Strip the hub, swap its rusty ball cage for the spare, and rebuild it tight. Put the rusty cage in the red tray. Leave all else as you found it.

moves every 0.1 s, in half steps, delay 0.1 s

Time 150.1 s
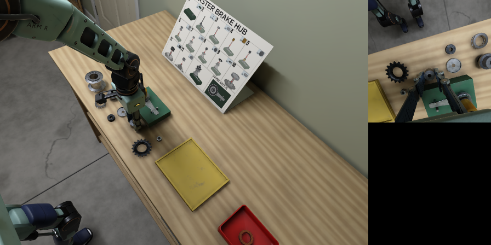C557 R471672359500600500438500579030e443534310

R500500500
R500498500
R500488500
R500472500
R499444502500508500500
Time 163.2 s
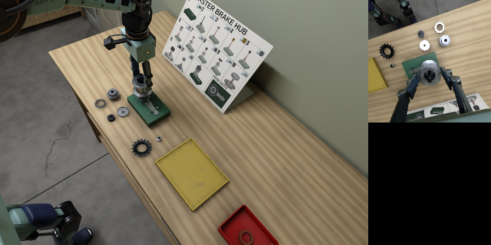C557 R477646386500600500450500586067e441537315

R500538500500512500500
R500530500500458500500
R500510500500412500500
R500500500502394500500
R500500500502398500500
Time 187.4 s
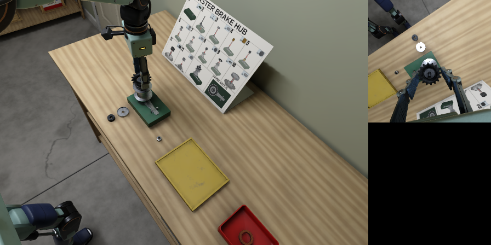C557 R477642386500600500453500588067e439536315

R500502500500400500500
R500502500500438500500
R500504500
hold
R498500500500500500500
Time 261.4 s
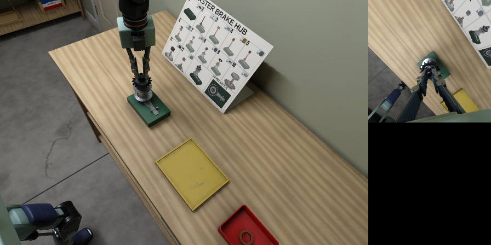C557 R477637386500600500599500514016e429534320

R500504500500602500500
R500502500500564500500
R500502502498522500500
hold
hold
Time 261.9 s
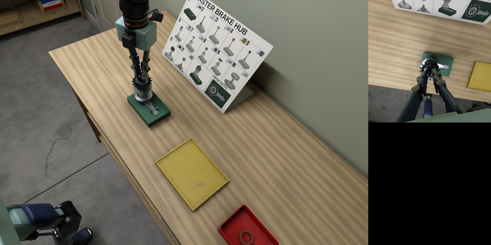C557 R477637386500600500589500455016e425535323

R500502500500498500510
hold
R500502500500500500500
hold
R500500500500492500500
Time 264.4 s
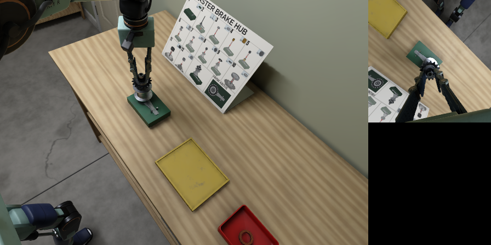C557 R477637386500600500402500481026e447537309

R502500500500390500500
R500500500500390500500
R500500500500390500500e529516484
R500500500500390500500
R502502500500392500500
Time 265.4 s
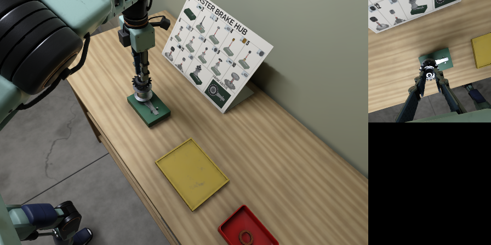C557 R477637386500600500566500425026e460544303

R500500498500436500500
R500500500500478502500
hold
R500500500500502500474
hold
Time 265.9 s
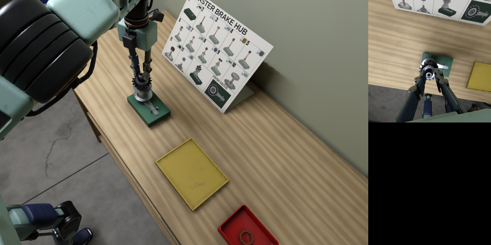C557 R477637386500600500590500456026e462547302

R500500500
hold
hold
hold
R502500500500508500500
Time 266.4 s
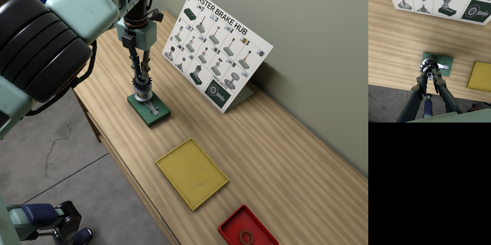C557 R477637387500600500589500455016e462547302

R502502500500546500500e496496501
R502502500500588500500
R502502500500608500500
R502502500500610500500
R502502500500610500500
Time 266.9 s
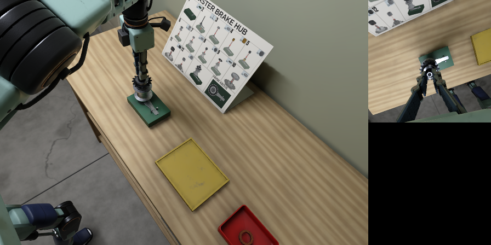C557 R477637387500600500543501410016e460544303

R502502500498610500500
R502502500498610500500
R500502500500608500500e482488509
R500502500500608498500
R500502500498608500500
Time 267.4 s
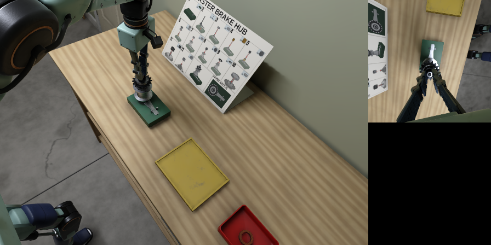C557 R477637386500600501443500418016e453540306

R500502500498610500500
R500502500500612500500
R500502500500610500500
R500502500500608500500
R500502500500610500500
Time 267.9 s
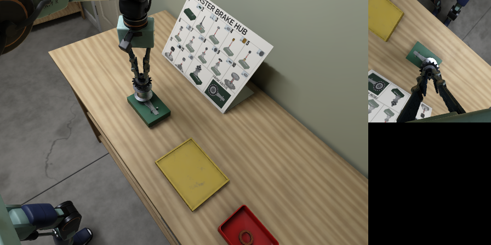C557 R477637386500600500400500507016e447536309

R500502500500610500500
R502502501500610502500
R502502501500608502500
R500502500500610500500
R500502500500610500500e483498513
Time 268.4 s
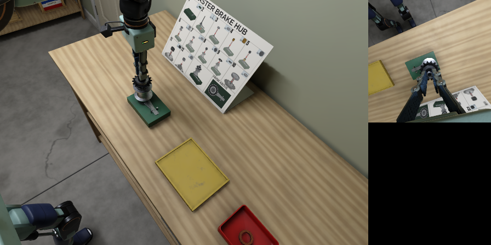C557 R477637386500600500456500590016e440535313

R500502500498610500500
R500502500498610500500
R500502500500610500500
R500502500500608500500
R500504500500610500500
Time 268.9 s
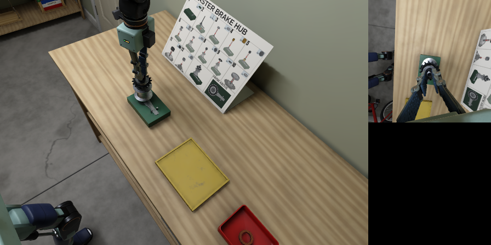C557 R477637386500600500557500582016e434534317

R500504500498608500500
R500504500498610500500
R500504500498610500500
R500504500500610500500
R500504500500600500500
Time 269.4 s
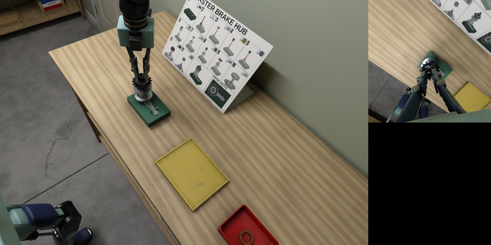C557 R477637386500600500600500493016e427535321

R500504502498564500500
R500504502498522500500
hold
hold
R500504500500498500510
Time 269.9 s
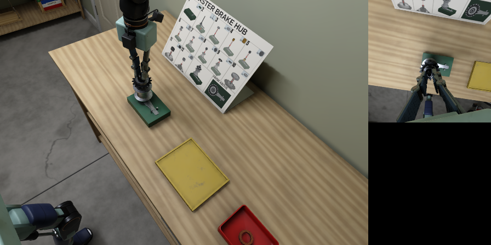C557 R477637386500600500589500455016e424536323

hold
hold
hold
R500498500500492500500
R500500500500452500500
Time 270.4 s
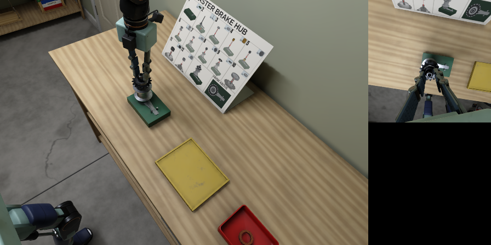C557 R477637386500600500590500456026e424536323

R500500500500412500500
R500500500502394500500
R500498500502390500500e528492479
R500498500500390500500
R500500500500390500500
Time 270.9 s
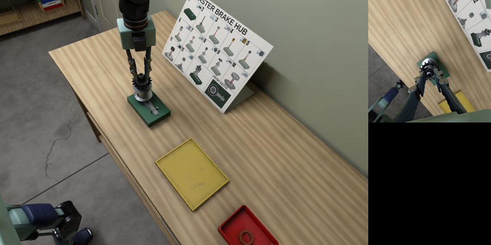C557 R477637386500600500592500539026e429535320

R500502500500388500500
R500500500500392500500
R500498500500392500500
R500500500500390500500
R500500500500392502500
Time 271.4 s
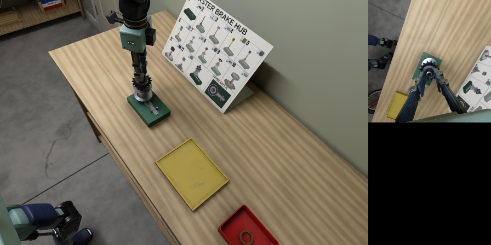C557 R477637386501600500511500599026e435534316

R500500500500390502500
R502500500500390500500
R500500500502392500500
R500500500502390500500
R502500500500392500500
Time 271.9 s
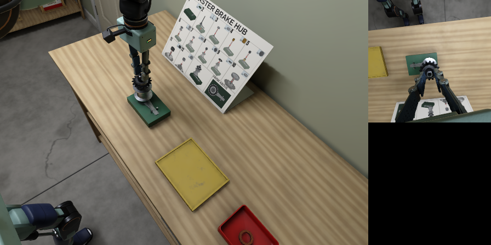C557 R477637386500600500420500560026e442535312

R500500500500390500500e530510486
R500500500500390500500
R500500498500390500500
R500500500500392500500
R500500500500390500500
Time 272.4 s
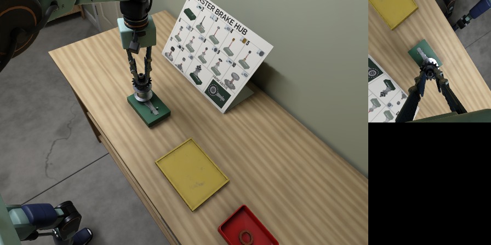C557 R477637386500600500408500461026e449537308

R500500500500390500500
R500500500502390500500
R500500500502388500500e529516484
R502502500500390500500
R502500500500392500500
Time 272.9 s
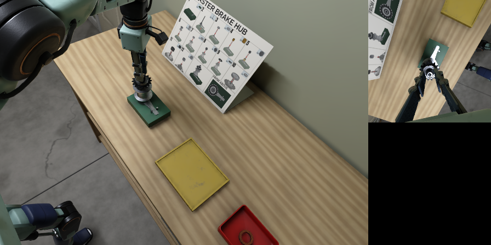C557 R477637386500600500488500401026e455541305

R500500500500390500500
R500500500500390500500
R500502500500390500500
R500500500500398500500
R500500500500438500500
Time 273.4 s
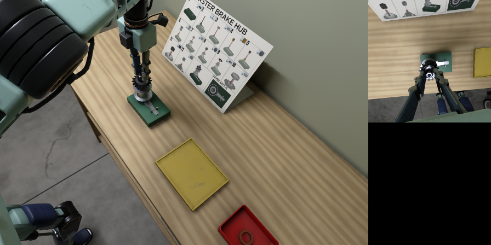C557 R477637386500600500580500440026e461546303

R500500502502478500500
R500500500
R500500498500500500474
R500500500
hold
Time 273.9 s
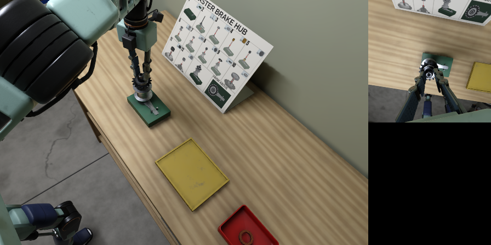C557 R477637386500600500590500456022e463547302

hold
hold
hold
R502500500500508500500
R502500500500544500500
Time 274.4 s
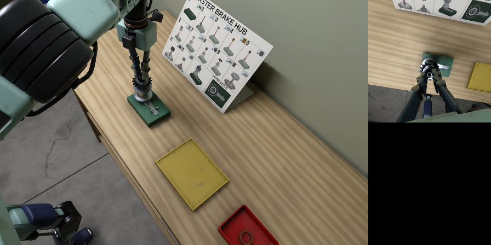C557 R477637387500600500589500455016e463547302

R502500500500582500500e489488505
R501500498500600500500
R501500498500602500500
R502500500500600500500
R502500500498602500500
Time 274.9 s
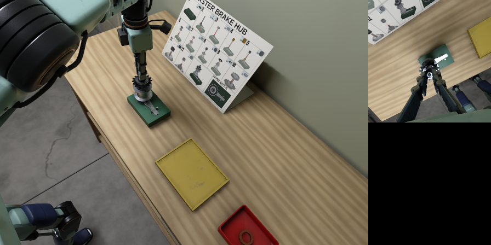C557 R477637386500600501531501405016e459543303

R502500500498602500500
R500500500500600500500
R500500498500602500500
R500500500500602500500e482490509
R500500500498600500500
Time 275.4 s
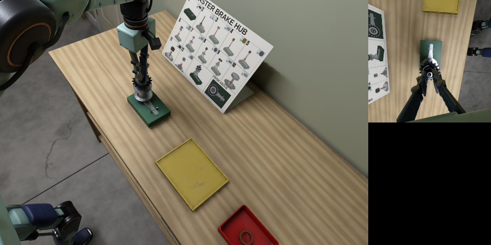C557 R477637386500600500439500421016e453539306

R500500500500602500500
R500500500500602500500
R500500500500600500500
R500500500498602500500
R500500500498600500500
